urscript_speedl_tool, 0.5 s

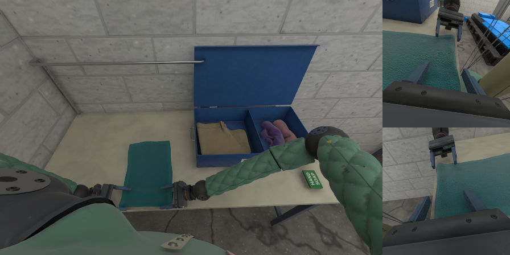R -137 828 260, -92 39 -3, -7 -9 99, 80. L -314 827 253, 92 39 4, 0 9 -100, 80. Base. Head 20 49. Camera 861, 0 76 65, 100 0 0

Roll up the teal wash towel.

speedl(in_tool([-0.027, 0.000, 0.017, 0.02, -0.01, 0.11]), a=5) # right
rq_move(70) # right
speedl(in_tool([-0.029, -0.001, 0.017, 0.00, 0.00, -0.10]), a=5) # left
rq_move(70) # left
set_base([0.000, 0.000, 0.000])
set_head([0.00, 0.00])
